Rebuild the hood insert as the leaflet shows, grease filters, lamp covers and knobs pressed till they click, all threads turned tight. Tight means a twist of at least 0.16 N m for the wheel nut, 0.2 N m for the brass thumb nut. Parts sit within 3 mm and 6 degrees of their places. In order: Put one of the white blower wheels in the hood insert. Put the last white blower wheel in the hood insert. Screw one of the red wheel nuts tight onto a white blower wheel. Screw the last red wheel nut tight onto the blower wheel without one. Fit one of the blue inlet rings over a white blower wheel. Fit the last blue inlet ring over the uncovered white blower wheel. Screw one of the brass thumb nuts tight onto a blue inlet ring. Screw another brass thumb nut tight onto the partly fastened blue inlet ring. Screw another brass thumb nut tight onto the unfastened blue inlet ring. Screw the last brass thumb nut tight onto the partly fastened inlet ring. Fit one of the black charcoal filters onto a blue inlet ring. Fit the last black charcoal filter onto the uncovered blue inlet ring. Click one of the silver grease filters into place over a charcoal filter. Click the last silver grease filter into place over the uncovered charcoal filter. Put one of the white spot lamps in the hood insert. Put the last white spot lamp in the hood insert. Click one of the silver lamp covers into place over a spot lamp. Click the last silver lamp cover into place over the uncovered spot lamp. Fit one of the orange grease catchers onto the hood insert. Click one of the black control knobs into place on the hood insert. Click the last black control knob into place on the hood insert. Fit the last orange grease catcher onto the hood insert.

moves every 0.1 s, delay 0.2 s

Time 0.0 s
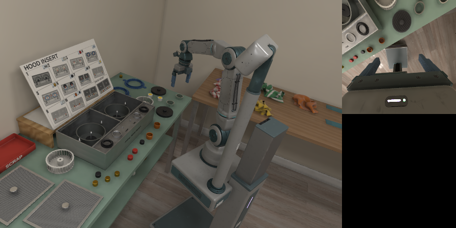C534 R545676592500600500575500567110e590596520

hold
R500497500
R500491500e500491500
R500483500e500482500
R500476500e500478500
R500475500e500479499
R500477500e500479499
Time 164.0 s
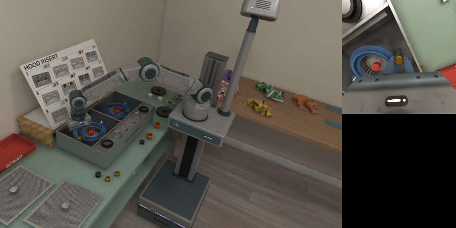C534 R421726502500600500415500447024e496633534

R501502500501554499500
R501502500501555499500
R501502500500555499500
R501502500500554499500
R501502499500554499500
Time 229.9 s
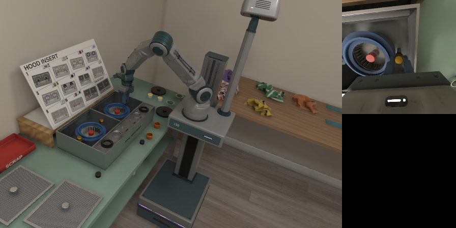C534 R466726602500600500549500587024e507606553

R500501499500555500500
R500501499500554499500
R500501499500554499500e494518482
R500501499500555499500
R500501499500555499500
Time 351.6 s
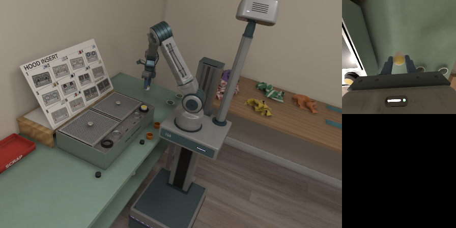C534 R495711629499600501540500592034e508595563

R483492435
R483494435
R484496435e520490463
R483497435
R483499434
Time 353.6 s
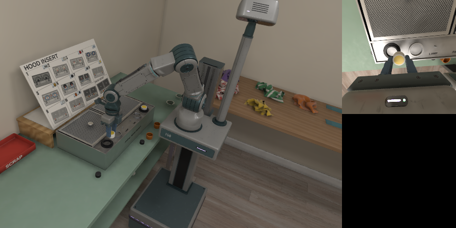C534 R460710495500600501540500592034e531598493

R500508499
R500503501
hold
hold
R499500501
R496500501500500499500
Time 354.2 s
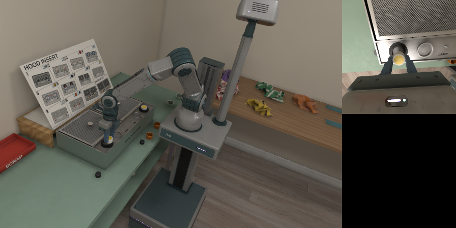C534 R460713493499600500540500592034e529599492

R495500502
R494500502
R496501501
R498503500
R500505500
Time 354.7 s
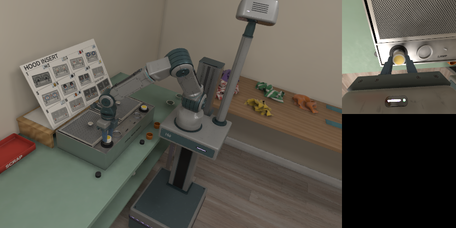C534 R458713494500600500540500592034e527601492

R500506500
R500506500
R500506500
R500506500
R500505500
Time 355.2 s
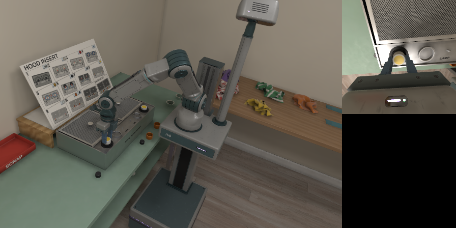C534 R457716494500600500540500592034e525602491

R500505500
R501505500
R500504500
hold
R500500500500500500500
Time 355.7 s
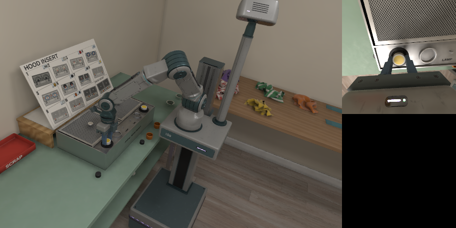C534 R457718494500600500540500592034e525603490

hold
hold
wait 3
R500500500500500499514
hold
hold
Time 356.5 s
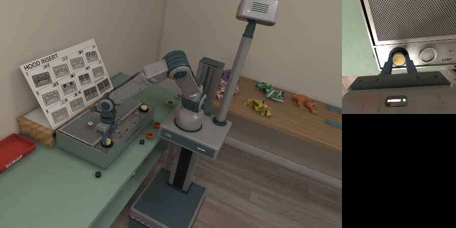C534 R457718494500600500540500592034e525603490

hold
hold
R500492501
R501484504
R504479514
R508480527500500500530
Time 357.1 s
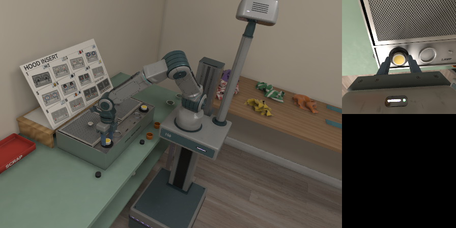C534 R457716494501600500540500592048e526601492

R511483543
R514487556
R517491562
R518495564
R518498564e500488527
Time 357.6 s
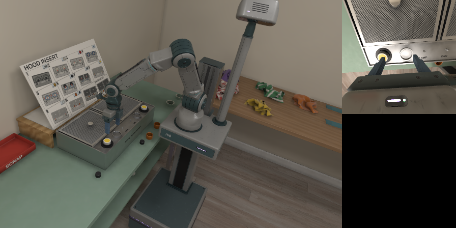C534 R463707515501600500540500592078e529590506

R517499563
R519499563501501500500
R521499563
R523500562
R525500561
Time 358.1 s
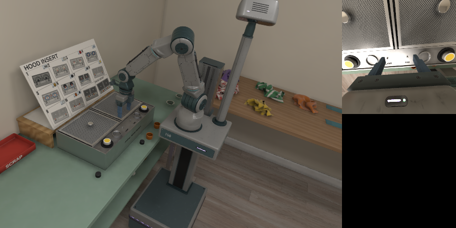C534 R473706549500600500540500591078e529585522

R528500560
R530499559
R532500558
R534500557e494500524
R537500555
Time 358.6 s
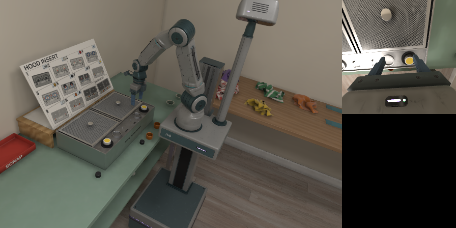C534 R488706581500600499540500591078e527583538

R538500553
R540500552
R542500552
R543502551
R543504550
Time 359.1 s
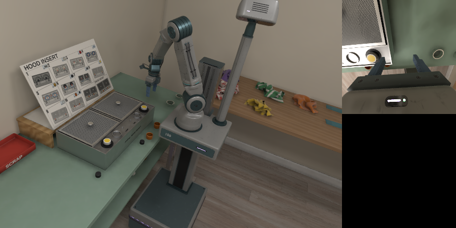C534 R507706607500600499540500591078e525583550

R543509549
R542515548
R538524543
R533532537e493525551
R524539527e494527547
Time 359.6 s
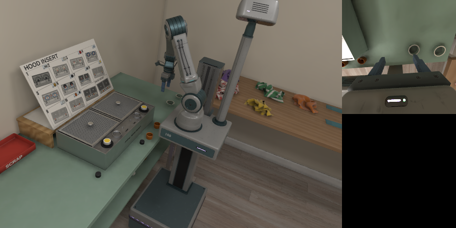C534 R532711636501600499541500591078e521591578

R515542517e497526541
R507535508e499519529
R502524502e500513517
R499512500e500506508
R499504499e500502502
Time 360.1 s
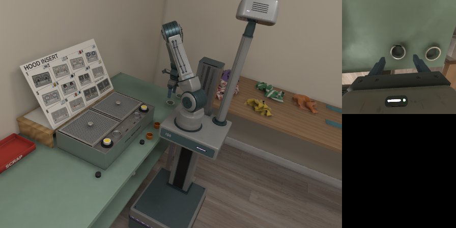C534 R541730647501600499540500591078e519603597

hold
hold
R501507499500500501500
R501515497501500502500
R502519496
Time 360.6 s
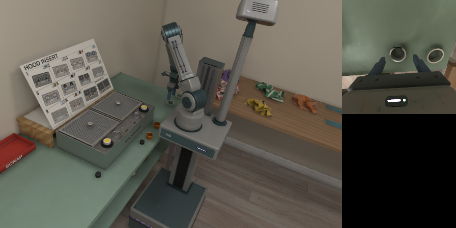C534 R541733647501600500540500591078e520604599

R501519497
R500517498
R500514499
R501511500
R500509500
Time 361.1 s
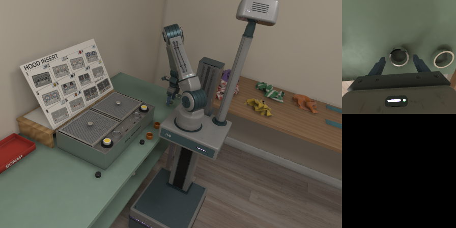C534 R542742645500600501540500591078e522608605

R500506500
R500502500
hold
R500500500500500500460
R500500500500501500460
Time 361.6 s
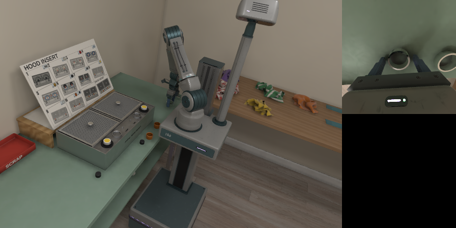C534 R542746645500600501540500591078e522610607

R500500500500501500460
R500500500500500500490
R500500500500499500490
R500499500500500500490
hold
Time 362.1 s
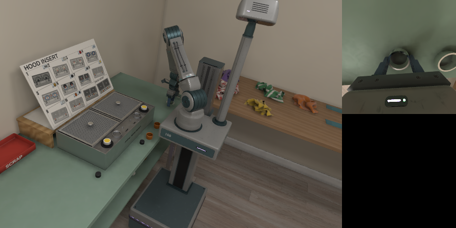C534 R542746645500600501541500591057e522610607

hold
hold
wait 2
R500490499
R499478499499500500500
R497463496
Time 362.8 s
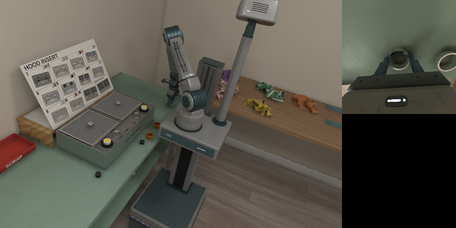C534 R542745645500600500541500591057e522609606

R494451493e492473460
R488444486
R481445478500499499500
R474452470
R468460463
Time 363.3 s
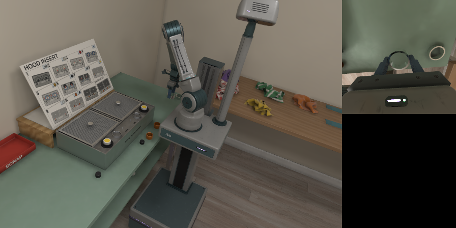C534 R539724642499600500541500591057e520597590

R462471456
R457480452
R455488449
R455494448499500500500e508493464
R456498448
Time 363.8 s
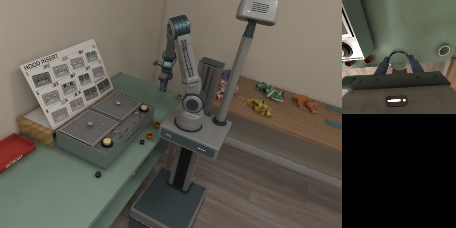C534 R518705619500600501540499591057e528582556

R456500447
R458500445
R461500443
R463500442
R465500441
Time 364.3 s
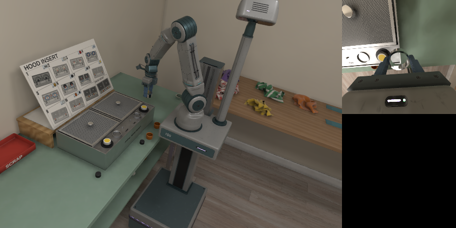C534 R497704594500600500541500591057e531581543

R467500439
R470499437e500505471
R472499436
R475500436
R478500435
